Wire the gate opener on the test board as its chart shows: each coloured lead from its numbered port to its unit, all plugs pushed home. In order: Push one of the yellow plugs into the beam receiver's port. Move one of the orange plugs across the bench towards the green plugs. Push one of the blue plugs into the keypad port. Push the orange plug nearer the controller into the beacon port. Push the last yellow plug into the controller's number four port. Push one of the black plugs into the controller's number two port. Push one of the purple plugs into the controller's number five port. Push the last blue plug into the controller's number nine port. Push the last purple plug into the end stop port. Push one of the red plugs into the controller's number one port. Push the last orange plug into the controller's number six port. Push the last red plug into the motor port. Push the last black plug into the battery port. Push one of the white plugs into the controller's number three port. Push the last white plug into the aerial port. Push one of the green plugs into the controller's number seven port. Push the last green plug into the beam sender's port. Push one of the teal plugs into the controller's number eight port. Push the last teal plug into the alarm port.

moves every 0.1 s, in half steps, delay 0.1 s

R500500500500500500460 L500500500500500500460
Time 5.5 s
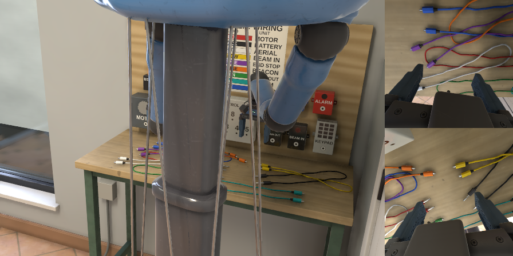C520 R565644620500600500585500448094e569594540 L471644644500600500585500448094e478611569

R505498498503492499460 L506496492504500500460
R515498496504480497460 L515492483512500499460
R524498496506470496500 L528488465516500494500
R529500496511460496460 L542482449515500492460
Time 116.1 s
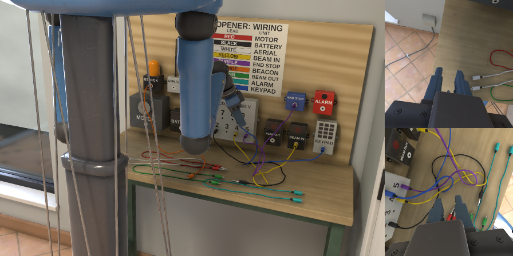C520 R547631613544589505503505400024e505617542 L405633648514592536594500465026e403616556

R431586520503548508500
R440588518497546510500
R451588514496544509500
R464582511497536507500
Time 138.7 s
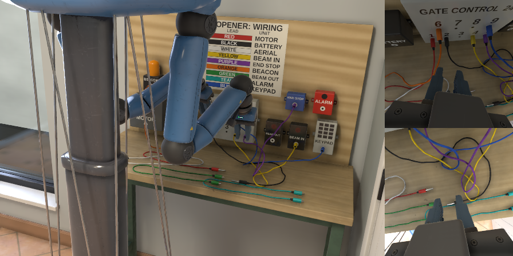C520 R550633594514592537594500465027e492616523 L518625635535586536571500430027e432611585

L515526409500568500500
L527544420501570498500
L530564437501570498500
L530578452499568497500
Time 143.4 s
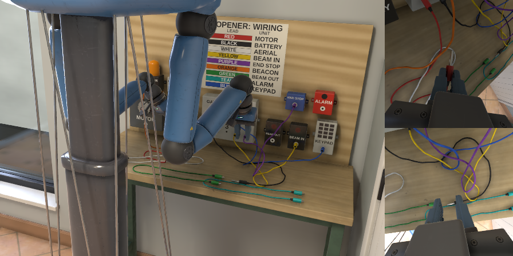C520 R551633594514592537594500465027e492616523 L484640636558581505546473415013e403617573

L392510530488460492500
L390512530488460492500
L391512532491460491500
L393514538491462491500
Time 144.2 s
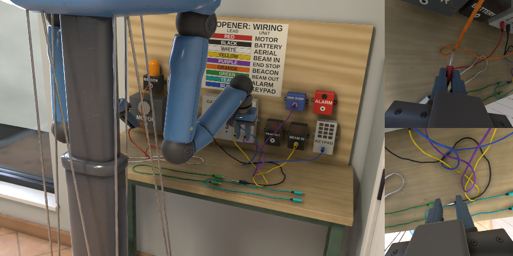C520 R551633594514592537594500465027e492616523 L440647655560575527577453457013e401616561

L489536592496474494500
L514534582499482497500
L526530566501490498500
L529524547
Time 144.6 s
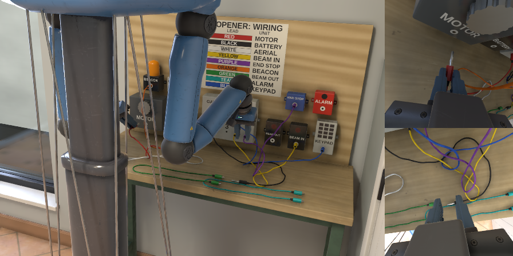C520 R550633594514592537594500465027e492616523 L441654673559573534581450469013e402617573

L525518532
L514512518
L504504506
hold
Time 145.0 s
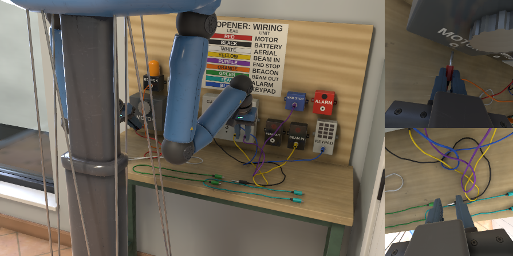C520 R551633594514592537594500465027e492616523 L444656677559573535581450469013e402617577

hold
L502500501
L505500504
L506500510
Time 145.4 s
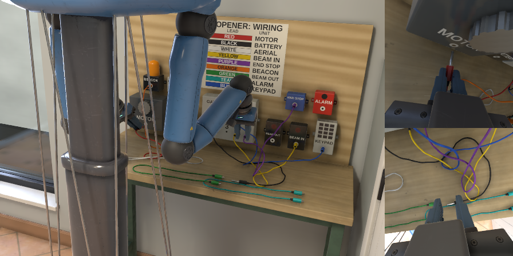C520 R550633594514592537594500465027e492616523 L445656678559573535581450469013e402617578

L506500510
L505500509
L504498511
L504498511500498500500
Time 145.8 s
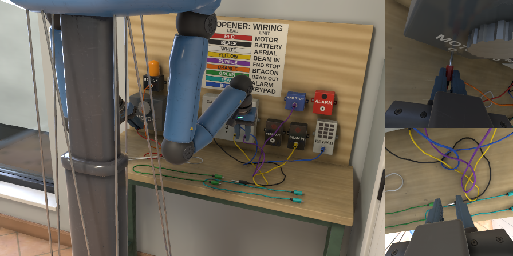C520 R551633594514592537594500465027e492616523 L446656680559573535581450469013e403617580

L502500510
L503500508
L502500505
hold
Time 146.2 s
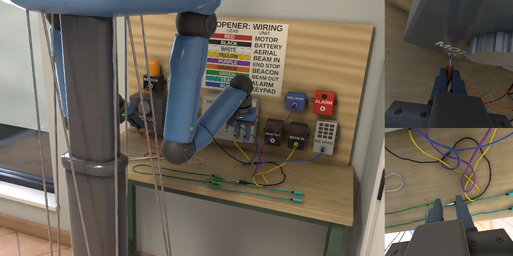C520 R551633594514592537594500465027e492616523 L447656682558573535581450470013e403616582

hold
hold
L504498506
L505498513
L507500519
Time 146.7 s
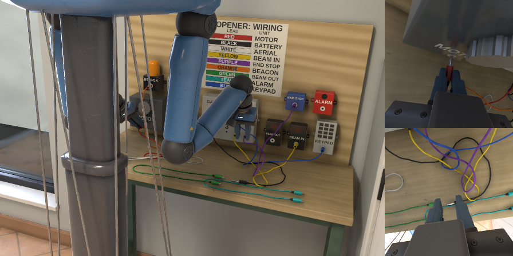C520 R550633594514592537594500465027e492616523 L447656683558573535581450470013e403616583

L509500522
L508500524500500500500
L509500527
L511500528
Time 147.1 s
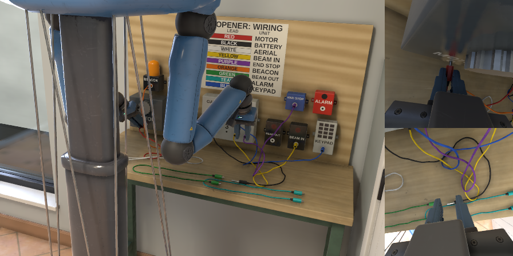C520 R550633593514592537594500465027e492616522 L448656686558574534581450470013e404616587

L508500524
L508500520
L507500519
hold
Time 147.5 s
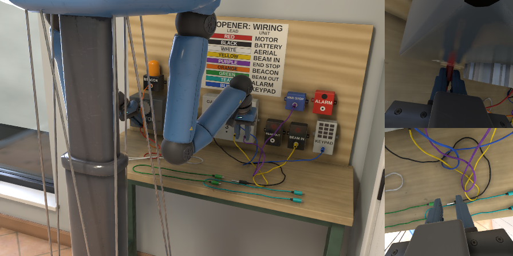C520 R550633593514592537594500465027e492616523 L449656687558574533581450470013e404615589

L508500521
hold
hold
L504500511
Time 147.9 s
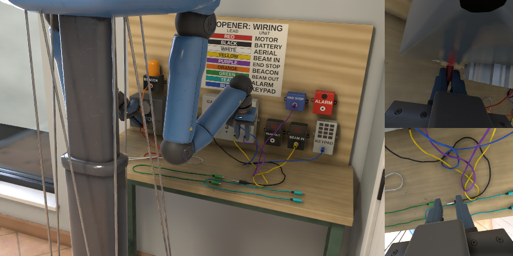C520 R550633593514592537594500465027e492616523 L449656687558574533581450470013e404615589

L501500503
L499500497
L498500495
hold
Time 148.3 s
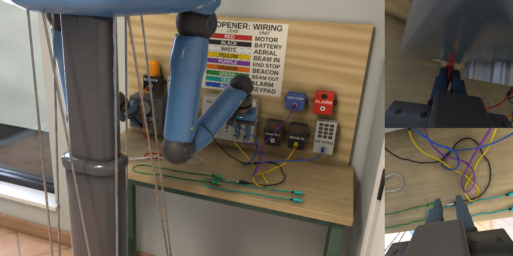C520 R551633594514592537594500465027e492616523 L449657687558573534581450470013e404616587

hold
L499500497
L500500500500500500511
hold
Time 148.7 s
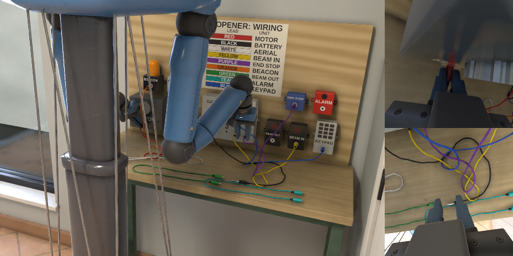C520 R551633594514592537594500465027e492616523 L449657687558573535581450469013e404616587

L500500500
hold
R501500498 L498496499
R507506495498488499500 L486486487
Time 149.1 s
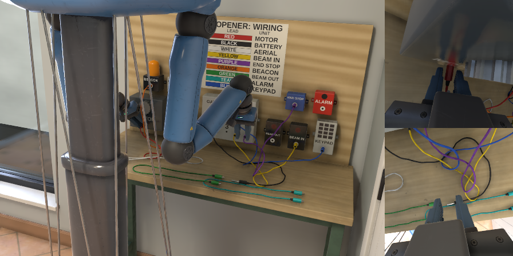C520 R551633594514592537594500465027e492616523 L448656687558573535581450470024e404616587

R511510490498474499500 L474472472
R513516486497462501500 L465456463
R514522485497452501500 L457446460500500504503
R511528485498444499500 L441456447501502516500
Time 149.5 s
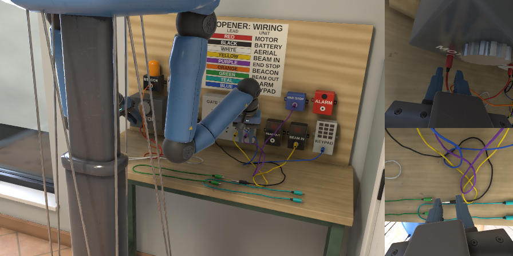C520 R553637591504593538600499492027e493616526 L441647679557574535582451470024e402617580

R509530486497438496500 L428472437502504528500
R505532489497436496500 L423474430502504537500
R504532491497436496500 L421470429502504538500
R503534490497436496500 L423468430502504538500
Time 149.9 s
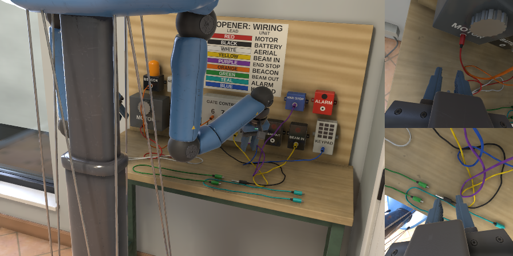C520 R555644589488593534592497539027e498617530 L424641665539585536590473466027e402617568

R501534489501436494500 L426470436501502536500
R500536491502436492500 L436476445501502531500
R500536491501438489500 L446480452501502525500
R500536491501440489500 L456484461500500518500
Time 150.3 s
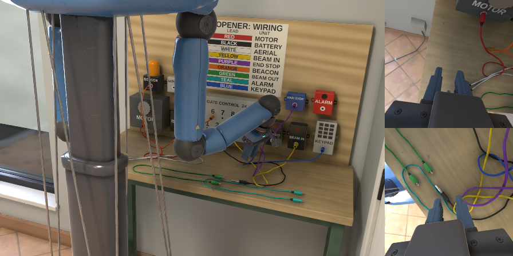C520 R555652587479594526563493578027e501617532 L410635652519591537593494465027e402616559

R500536491499444493500 L467488471498500513500
R499534493498450495500 L481494484498500508500
R500534496499458497500
R499534497496472503500
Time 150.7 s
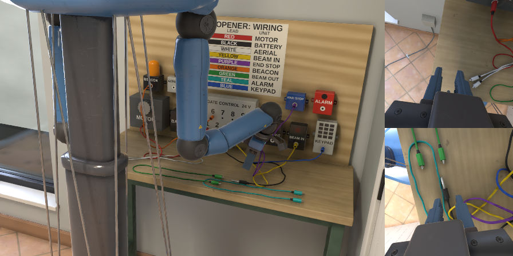C520 R555660585474595516528491596027e503617534 L406633648514592536594500465027e403616556

R499532497494486508500
R501520498495494506500
hold
hold
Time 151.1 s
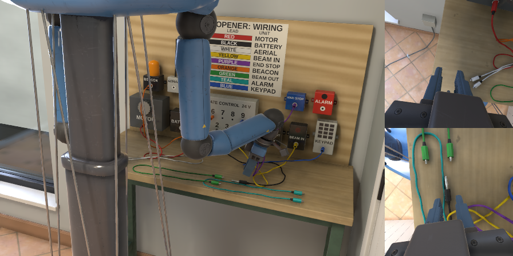C520 R555665585469594511522496598027e506617535 L406633648513592536594500465027e403616556

hold
hold
R497506501498502499492
R495512502496506500500
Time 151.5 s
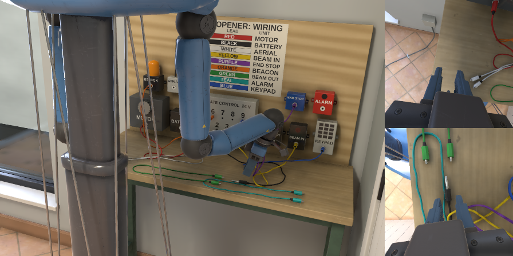C520 R555665585470595511522496597027e506617535 L406633648513592536594500465027e403616556

R493512501496506500500
R494512499497506501500
R496520500497506501500
R497528501497504501500
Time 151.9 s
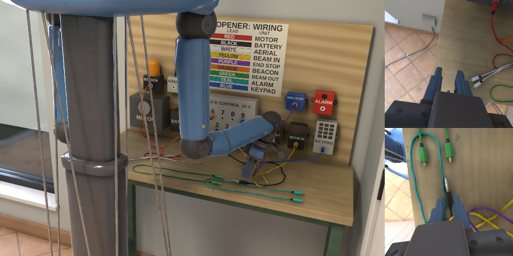C520 R553669585469595510527499596019e505617535 L406633648513592536594500465027e403616556

R498528499
R500522500
R500516500
R500508500
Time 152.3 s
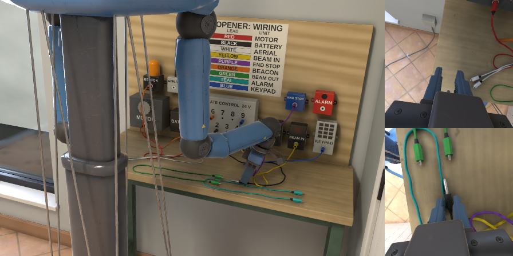C520 R553674585469595509528500596019e505617535 L406633648513592536594500465027e403616556

R500502500
hold
R500500500500500500481
hold
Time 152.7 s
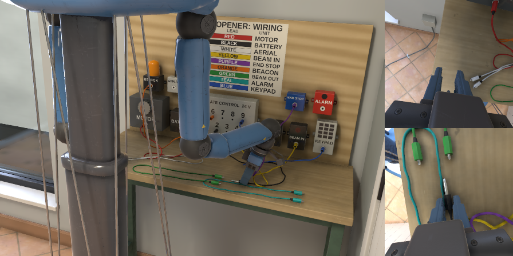C520 R553674585469595509528500596019e505617535 L406633648513592536594500465027e403616556

hold
hold
hold
hold
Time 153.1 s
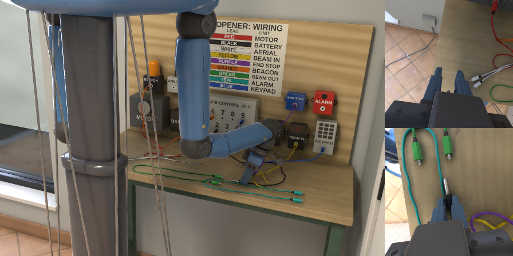C520 R553674585469595509528500596013e505617535 L406633648513592536594500465027e403616556

hold
hold
R482484505500502500500
R463468509500504500500
R445456518500514500500
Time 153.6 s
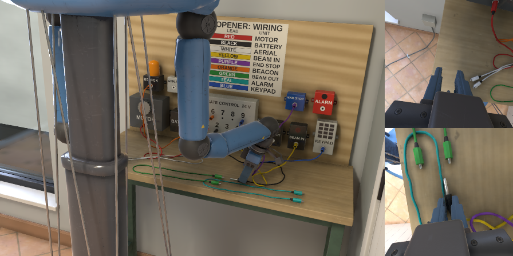C520 R549671586470595509529500596013e503617533 L406633648513592536594500465027e403616556

R433448528499526502500
R422444538499534502500
R418444547502540501500
R416444555502546501500
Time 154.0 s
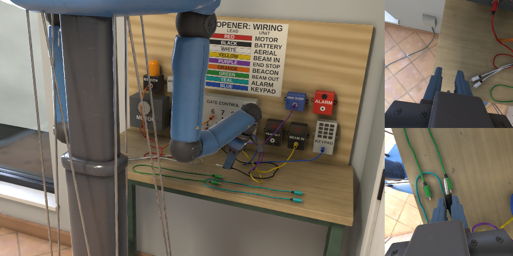C520 R533659594473595516552500586013e496617526 L406633648513592536594500465027e403616556

R414448559501550503500
R414454563503552504500
R415458566503554504500
R416462568503556504500
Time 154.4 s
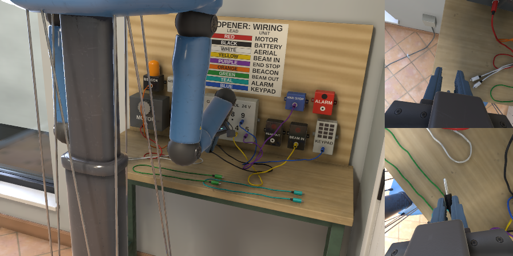C520 R514649608481595526581500559013e498616521 L406633648513592536594500465027e403616556

R416466573502556501500
R417472576502556501500
R418478578501554503500 L500500500
R421484582501554503500
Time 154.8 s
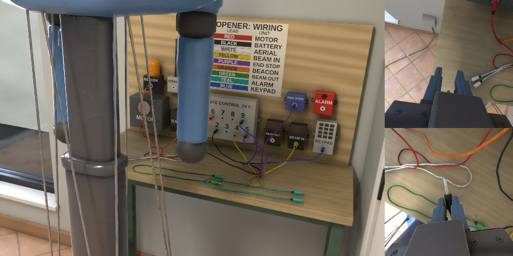C520 R496642624493595532598500521013e503617531 L406633648513592536594500465027e403616556

R425490586502552501500
R438504592502550501500
R453520597502546501500
R477534598502540501500
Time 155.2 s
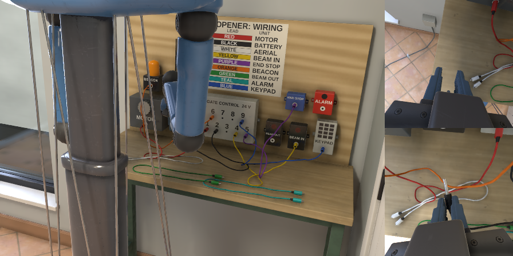C520 R483644644506594533599500483013e498615551 L406633648513592536594500465027e403616556

R500542593502534501500
R515542580502524501500
R520538565502514501500
R520532552
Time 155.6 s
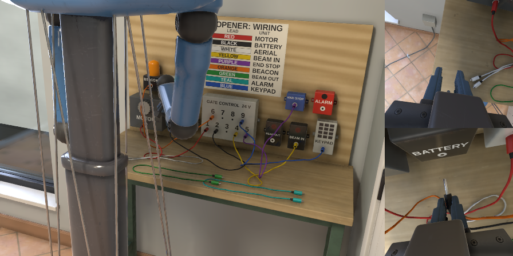C520 R484653661512594531593500464013e495611566 L406633648513592536594500465027e403616556

R515524538
R510512520
hold
hold
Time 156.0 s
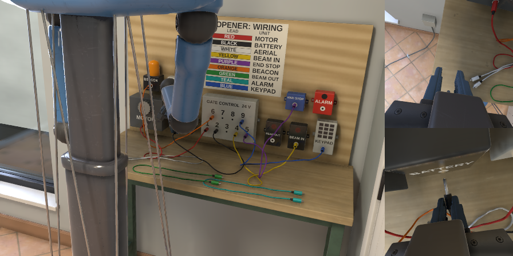C520 R486656667511594532593501464013e495609570 L406633648513592536594500465027e403616556

hold
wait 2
R501502507
R503502512499502497500
R505500513
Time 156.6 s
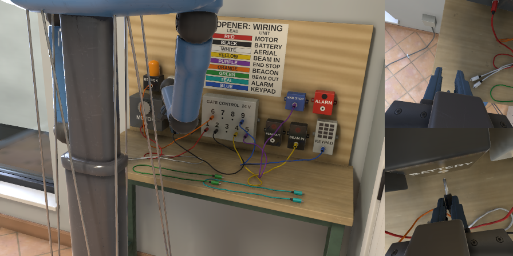C520 R487656667512594532593500464013e495608571 L406633648513592536594500465027e403616556

R503498512
R504500511
R504498511
R505498509
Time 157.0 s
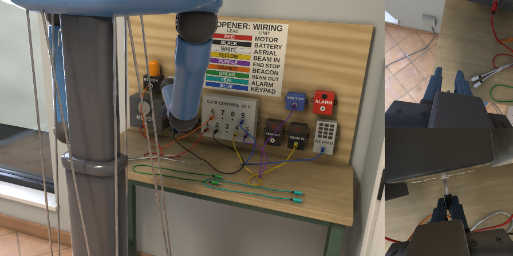C520 R488656670513594531593499463013e495607574 L406633648513592536594500465027e403616556

R504498511
hold
hold
hold
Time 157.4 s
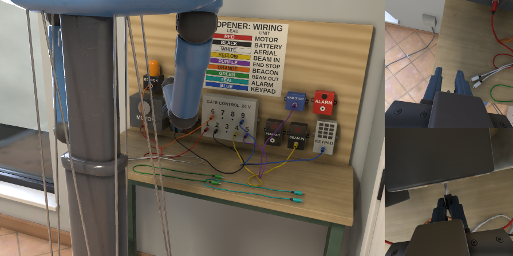C520 R488656672513594531593499463013e495607575 L406633648513592536594500465027e403616556

R502500505
R505500513
R507500519
R508498524
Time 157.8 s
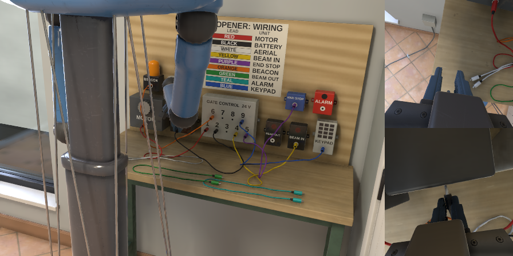C520 R489656673513594531593499463013e495606577 L406633648513592536594500465027e403616556

R509500527
R510498529
R511498532
R509500531
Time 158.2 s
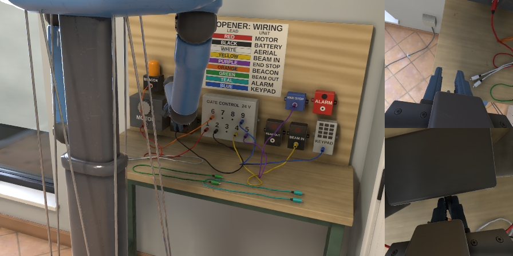C520 R490656676512595530593499463013e495604580 L405633647514592536594500465027e403616556

R508500524
R508500521
hold
hold
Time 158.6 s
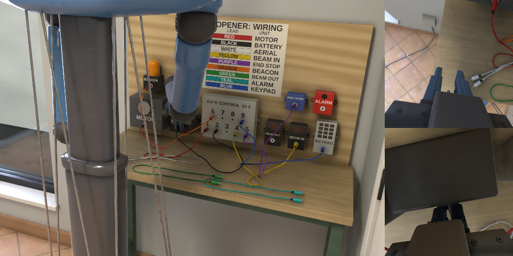C520 R490656677512595529593499463013e495603582 L405633647514592537594500465027e403616556

hold
R503500512
R500500504
R498500499
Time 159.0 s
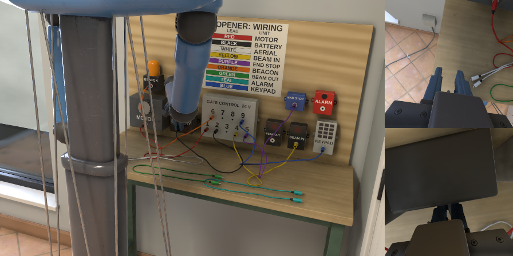C520 R490656677513595530593499463013e495604580 L406633648513592536594500465027e403616556

R497500496
hold
hold
R500500500
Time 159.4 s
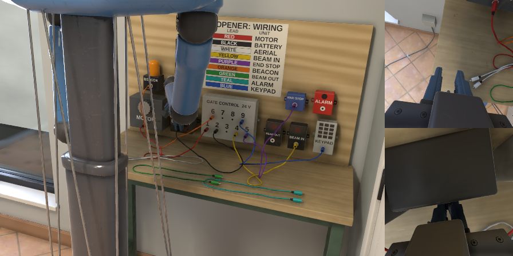C520 R490656677513594532593500463013e495604579 L406633649513592536594500465027e403616557

R501500503500500500511
hold
hold
hold
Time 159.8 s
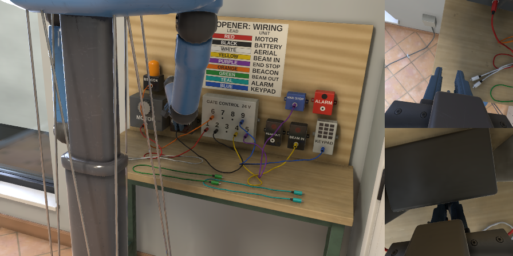C520 R490656677513594531593499463017e495604580 L406633648513592536594500465027e403616556

hold
hold
R499498497
R493482481
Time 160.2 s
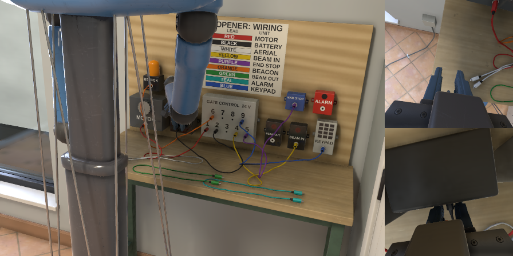C520 R490656677513594532593500463024e495604579 L406633648513592536594500465027e403616556

R488464465500498500500
R477452451500488500503
R469448439500476500500
R462454431503458499500
